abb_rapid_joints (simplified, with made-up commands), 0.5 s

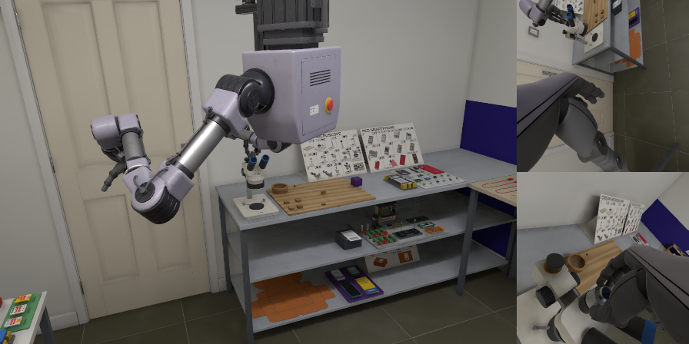R joints 34 10 62 -29 -100 92, 549 -468 1091, 0 0 -100, -21 -98 0, 32, tips 14 23 124, 22 69 125, 5 69 125, -12 43 56, -28 40 51. L joints 8 49 127 68 -90 -59, 451 359 1212, 34 25 -90, -12 97 23, 96, tips 15 12 123, 26 -106 124, 5 -106 125, -16 -106 122, -40 -102 103. Torso joints 762. Base. Camera -615 1000 1639, 58 -75 -33, -80 -60 -5
T_ROB_R: MoveAbsJ [34.3,10.1,62.2,-29.0,-99.7,91.6], v10, fine, tool0;
T_ROB_R: g_MoveTo 31.7;
T_ROB_R: Set_thumb [13.9,22.6,124.4];
T_ROB_R: Set_index [22.5,69.1,124.8];
T_ROB_R: Set_middle [5.0,69.5,125.4];
T_ROB_R: Set_ring [-11.7,42.5,55.6];
T_ROB_R: Set_little [-27.7,40.0,51.2];
T_ROB_L: MoveAbsJ [8.0,48.9,126.8,68.0,-90.3,-58.9], v10, fine, tool0;
T_ROB_L: g_MoveTo 96.0;
T_ROB_L: Set_thumb [15.0,12.1,122.7];
T_ROB_L: Set_index [25.9,-105.5,124.4];
T_ROB_L: Set_middle [5.0,-106.2,125.2];
T_ROB_L: Set_ring [-16.1,-106.4,122.0];
T_ROB_L: Set_little [-39.8,-102.4,102.6];
Set_torso [761.5];
Set_base [0.0,0.0,0.0];

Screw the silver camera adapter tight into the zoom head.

T_ROB_R: MoveAbsJ [17.2,19.5,88.8,-5.0,-78.0,41.3], v300, fine, tool0;
T_ROB_R: g_MoveTo 42.6;
T_ROB_R: Set_thumb [14.8,17.2,124.4];
T_ROB_R: Set_index [23.4,74.6,125.0];
T_ROB_R: Set_middle [5.0,76.0,125.5];
T_ROB_R: Set_ring [-11.5,39.9,64.9];
T_ROB_R: Set_little [-27.5,38.1,58.0];
T_ROB_L: MoveAbsJ [8.0,48.8,126.8,67.9,-90.3,-58.9], v10, fine, tool0;
T_ROB_L: g_MoveTo 95.7;
T_ROB_L: Set_thumb [14.9,12.2,122.7];
T_ROB_L: Set_index [25.5,-106.2,124.2];
T_ROB_L: Set_middle [5.0,-106.3,125.1];
T_ROB_L: Set_ring [-16.6,-106.4,122.1];
T_ROB_L: Set_little [-39.7,-102.5,102.5];
Set_base [0.0,-0.1,0.0];
